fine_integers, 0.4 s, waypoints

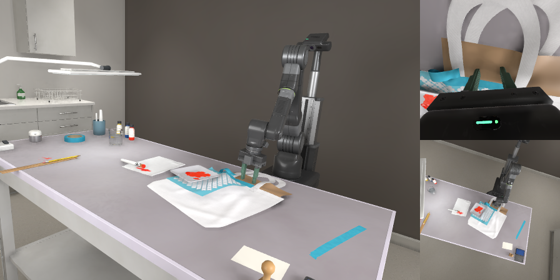R 415 -37 15, 0 -8 -100, 0 100 -8, 45. Camera 1458 490 450, -79 -57 -23, -59 80 7
41549,-3679,1545,-78,-31374,1229,4502

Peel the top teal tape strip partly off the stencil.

41765,-4523,3948,-279,-31351,1231,5001
